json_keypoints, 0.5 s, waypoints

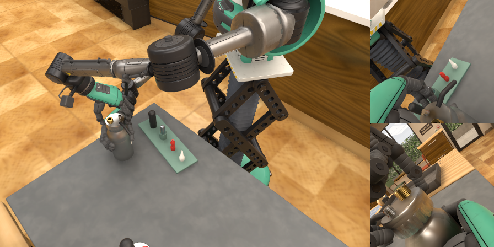R 460 201 92, -28 92 -26, 95 30 1, 49, tips 16 13 123, 21 76 125, 4 78 125, -12 83 121, -27 87 109. L 464 179 174, 2 0 -100, 100 0 2, 58, tips 15 -9 125, 24 -82 125, 7 -82 125, -10 -43 56, -22 -42 51. Base. Camera 355 781 794, -12 -66 -74, -98 18 1
{"right": {"points": [494.0, 90.4, 123.2, 426.9, 190.9, 91.6, 492.8, 211.4, 92.3], "thumb": [15.5, 13.0, 123.3], "index": [21.1, 76.1, 124.7], "middle": [3.8, 77.9, 124.6], "ring": [-11.7, 82.7, 120.9], "little": [-27.2, 86.7, 108.8]}, "left": {"points": [462.6, 179.2, 293.5, 503.3, 179.3, 174.1, 425.5, 179.5, 173.0], "thumb": [15.3, -9.4, 124.7], "index": [24.2, -82.4, 125.1], "middle": [6.9, -82.0, 125.3], "ring": [-9.8, -43.4, 56.0], "little": [-22.1, -42.0, 50.7]}, "base": [0.0, 0.0, 0.000]}

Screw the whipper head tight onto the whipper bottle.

{"right": {"points": [494.0, 90.6, 121.3, 433.6, 192.9, 89.5, 485.3, 209.1, 89.6], "thumb": [17.5, 54.0, 113.3], "index": [20.3, 53.6, 120.3], "middle": [4.8, 62.9, 119.6], "ring": [-12.7, 74.7, 119.9], "little": [-26.2, 85.7, 108.8]}, "left": {"points": [464.7, 179.3, 319.2, 501.6, 206.3, 199.8, 430.9, 153.4, 198.7], "thumb": [15.3, -4.4, 124.7], "index": [24.2, -88.4, 125.1], "middle": [6.0, -87.8, 125.3], "ring": [-9.7, -40.9, 62.5], "little": [-21.3, -40.1, 55.8]}, "base": [0.0, 0.1, 0.000]}
